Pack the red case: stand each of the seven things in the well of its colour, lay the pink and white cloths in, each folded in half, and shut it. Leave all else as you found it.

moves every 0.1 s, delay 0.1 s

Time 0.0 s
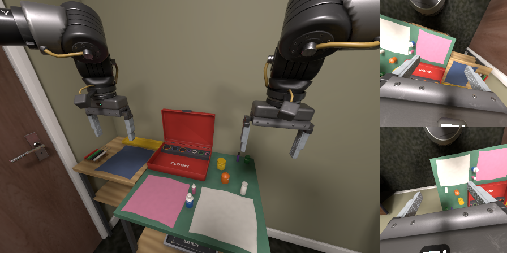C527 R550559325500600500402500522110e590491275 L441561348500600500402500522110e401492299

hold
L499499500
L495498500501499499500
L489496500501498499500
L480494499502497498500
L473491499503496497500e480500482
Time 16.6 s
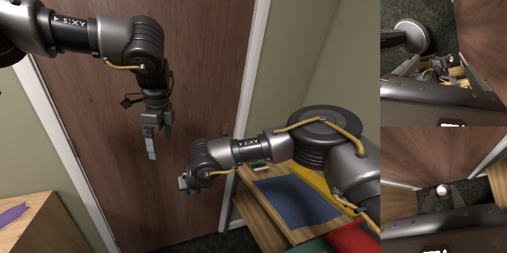C527 R499625356486582555597500525034e562538309 L478568344500600500522500598110e425491307

B524500500
B510500499
B501500494
B499500483
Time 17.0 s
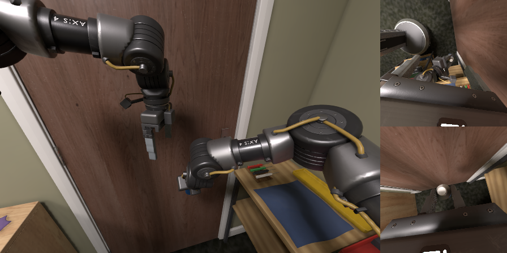C527 R499625356486583555597500525034e562538308 L478568344500600499522501598110e424491306

B500500469
R503500501 L503501501 B500500457
R504501502 L504501503 B500500446
B500500437
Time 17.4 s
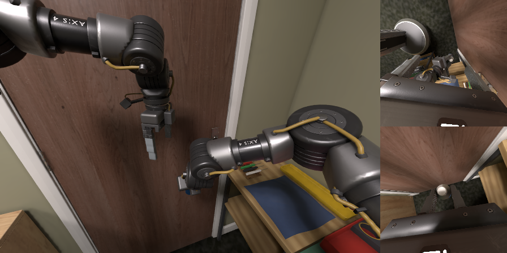C527 R500624356486582555597500525034e563539310 L478568344501600500522500598110e425491308

L502498498 B500500431
B500500427
L501500499500501500500 B500500424
R501500500 B500500424
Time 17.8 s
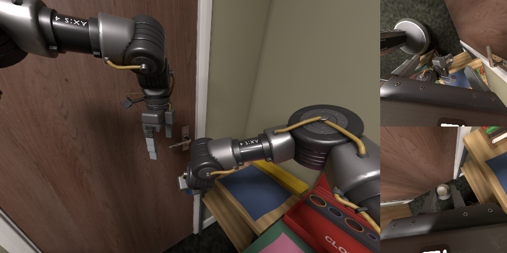C526 R500624356486582555597500525034e563538310 L478568344500600500522500598110e425491308

R501500500 B500500427
B500500432
B500500439
B500500449
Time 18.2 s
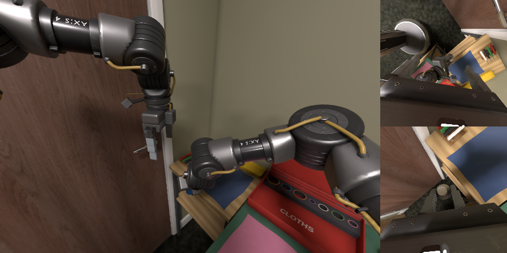C527 R500625356486582555597500525034e563538310 L478568344500600500523500597110e425491307

L498500500 B500500460
R498500500 B500500472
B500500485
L497500499500499500500
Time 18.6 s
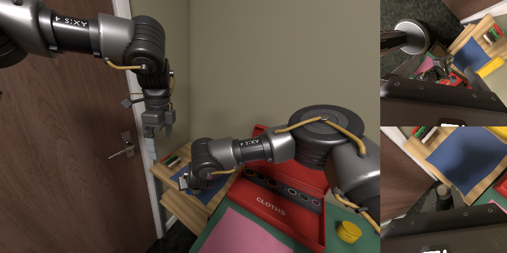C527 R500625356486582555597500525034e563538310 L478568344500600500523500597110e425491308

R498499500
hold
hold
hold
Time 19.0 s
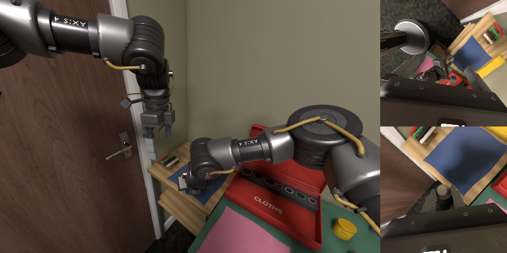C527 R499624356486582555597500525034e563539310 L478568344500600500522500598110e425491308

R514500504500504500500
R528500508500509500500
R540500512500512500500
R548500515500514500500
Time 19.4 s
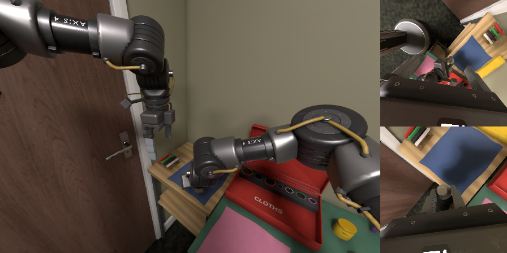C527 R505624358489582556598500519034e566539310 L478568344500600500522500598110e425491308

R552500516500516500500
R552500516500517500500
R551499515500516500500e520498497
R551499515500516499500
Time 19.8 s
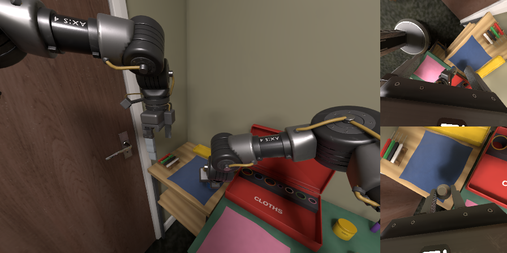C527 R526624365501582557600500497034e576539309 L478568344500600500522500598110e425491308

R551499516501516499500
R551500515501516500500
R551500515500516500500
R551500515500516500500
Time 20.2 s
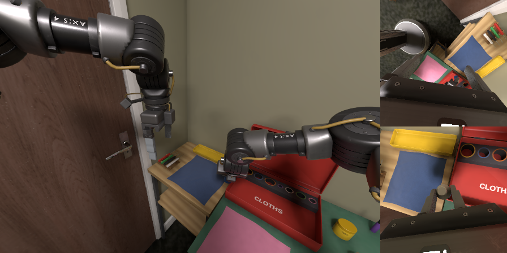C527 R547624371515582555596500474034e585539308 L478568344500600500522500598110e425491308

R551500514500516500500
R550500514500515499500
R550501515500515499500e509504498
R547504513501514500500e507506500
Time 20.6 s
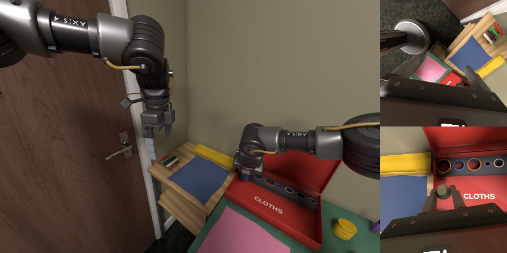C527 R569624377527582550588500452034e591542307 L478568344500600500522500598110e425491308

R538510511501511500500
R527518508500507500500
R518521505
R511520503
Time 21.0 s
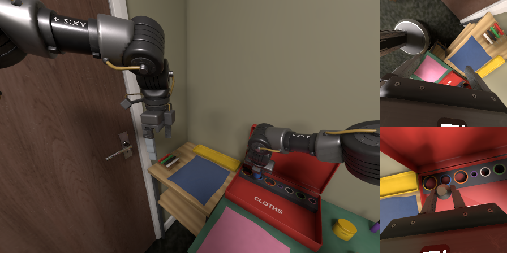C527 R585629382535582545579500439034e593546307 L478568344500600500522500598110e425491308

R505512501
hold
hold
hold
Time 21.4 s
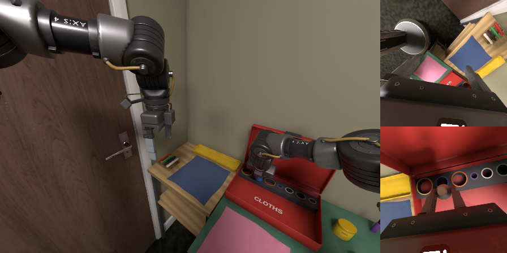C527 R589635383535582545579500438034e595550307 L478568344500600500522500598110e425491308

hold
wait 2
R500500501
R501500503
R502501505
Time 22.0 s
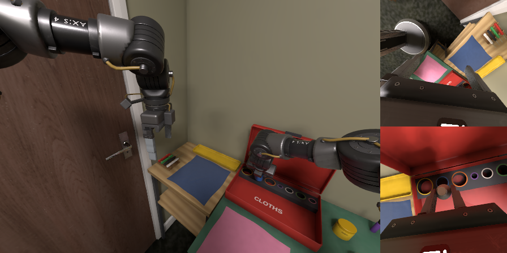C527 R589635383535582545579500438034e595550307 L478568344500600500522500598110e425491308

R503501505
R503501505
R503501505501501500500
R503501504
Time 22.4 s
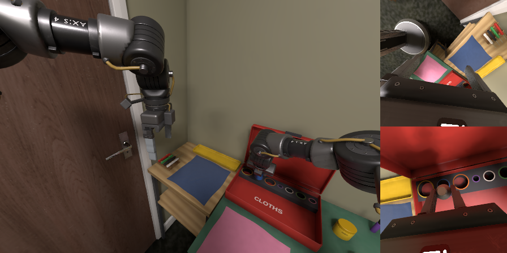C527 R590635386535582545578500438034e594551308 L478568344500600500522500598110e425491308

R503501504
R503501505
R502501505
R502501505
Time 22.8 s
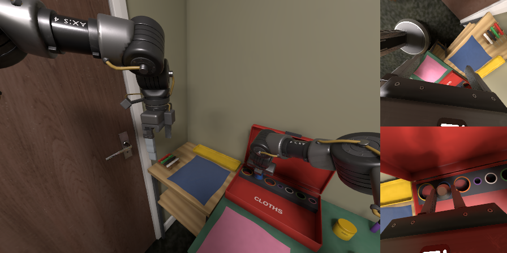C527 R591636388536582545578501437034e593553308 L478568344500600500522500598110e425491308

R503501505
R503501505
R503501505
R503501505
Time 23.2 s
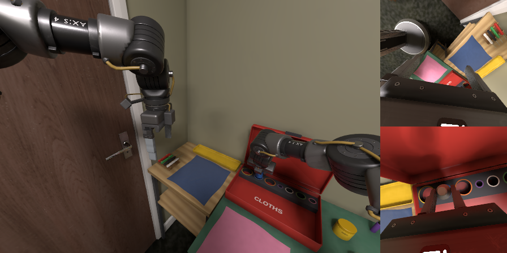C527 R592637390536582545578501437034e592554309 L478568344500600500522500598110e425491308

R502501504
R501503502
R500505500
R500506500
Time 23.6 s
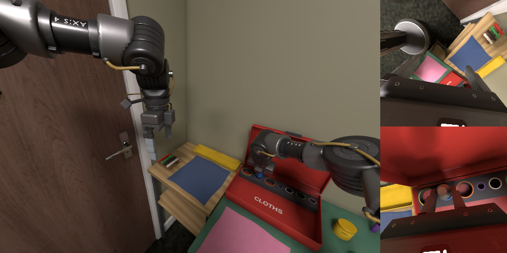C527 R593638391536582545578501437034e591555309 L478568344500600500522500598110e425491308

R500505500
R500505500
R500505500
R500506500
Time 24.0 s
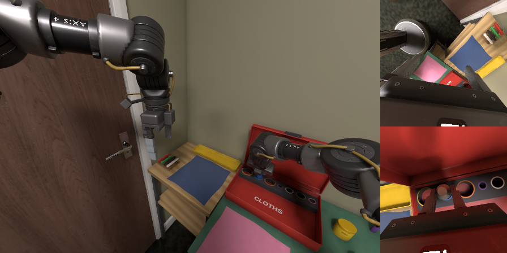C527 R593640391536582545578501437034e590557309 L478568344500600500522500598110e425491308

R500506500
R500506500
R500506500
R500505500
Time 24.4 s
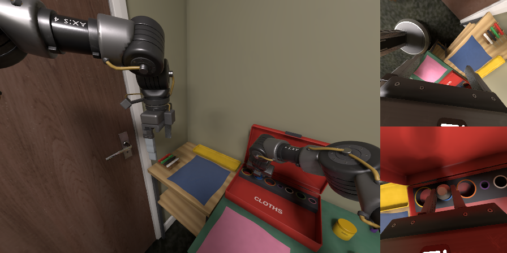C527 R593643391536582545578501437034e590559310 L478568344500600500522500598110e425491308

R500505500
R500505500
R500504500
hold
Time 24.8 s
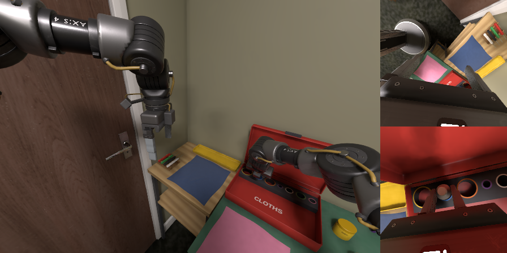C527 R593645391536582545578501437034e590561310 L478568344500600500522500598110e425491308

hold
R500500500500500500510
R500500500500500500506
R500500499
R498491496
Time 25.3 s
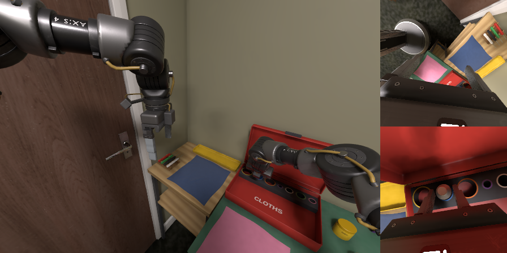C527 R593645391536582545578500437044e590561310 L478568344500600500522500598110e425491308

R495478493
R489469485
R485466477500500500532e508467495
R497473468
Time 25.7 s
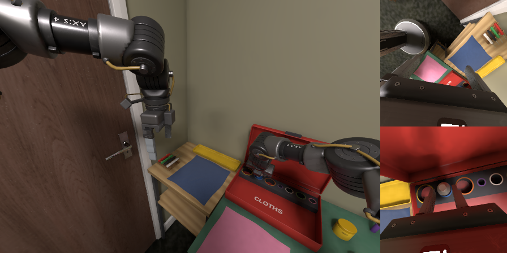C527 R591638388536582545578501437040e592555308 L478568344500600500522500598110e425491308

R514483461
R530493458
R536498459499500500500
R538500460
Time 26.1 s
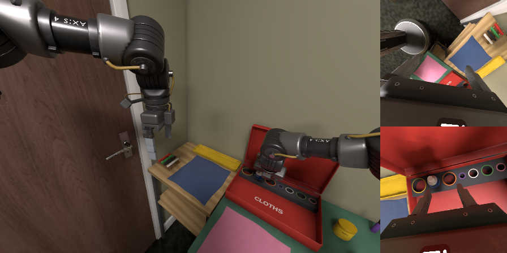C527 R595630373536581546578501438070e606544302 L478568344500600500522500598110e425491308

R537500460
R537499460
R537500460e538493466
R537500460e536494464
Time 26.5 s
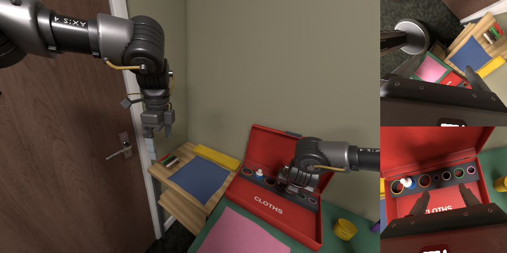C527 R610629356536582545578500438072e624542289 L478568344500600500522500598110e425491308

R537499460e537500460
R536499460e540512455
R536500460
R534502462
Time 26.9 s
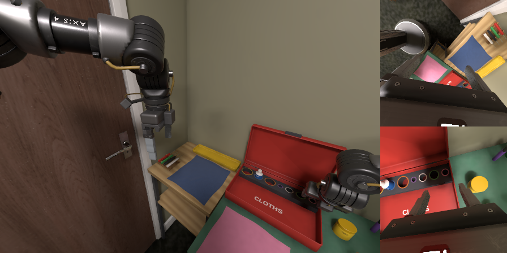C527 R626629340536582545578500438072e640542272 L478568344500600500522500598110e425491308

R531503466
R524506472
R517507478
R510506486
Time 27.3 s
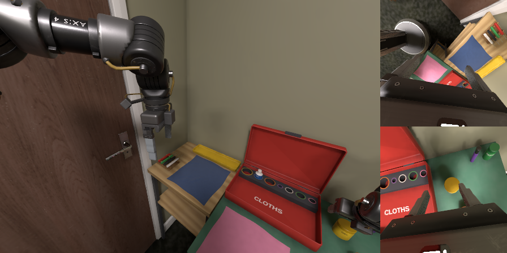C526 R638631325536582545578500438072e651547254 L478568344500600500522500598110e425491308

hold
hold
hold
hold
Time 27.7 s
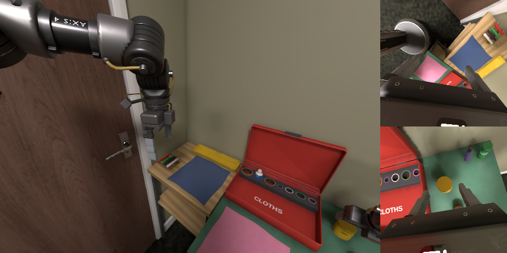C527 R641632322536582545578500438072e653549249 L478568344500600500522500598110e425491308

hold
hold
R504507505
R509515511e501515503
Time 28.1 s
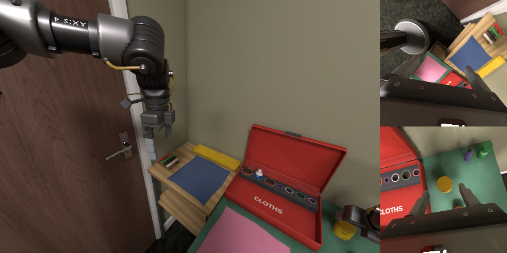C527 R641632322536582545578500438072e653549250 L478568344500600500522500598110e425491308

R511518512e501517503
R509517510
R506515508
R504513504
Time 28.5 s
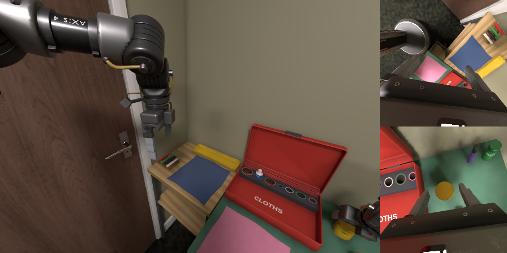C527 R645639326536582545578500437072e653554251 L478567344500600500522500598110e425491307

R502507502
hold
R500500500
R499500500500500500473
hold
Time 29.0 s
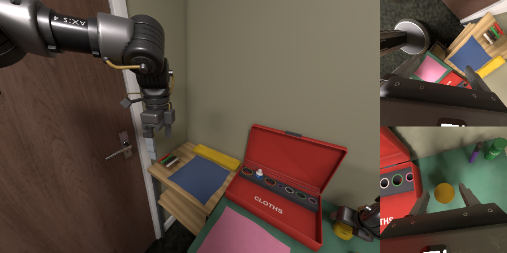C527 R646642327536582545578500438072e653556252 L478567344500600500522500598110e425491307

hold
hold
hold
hold
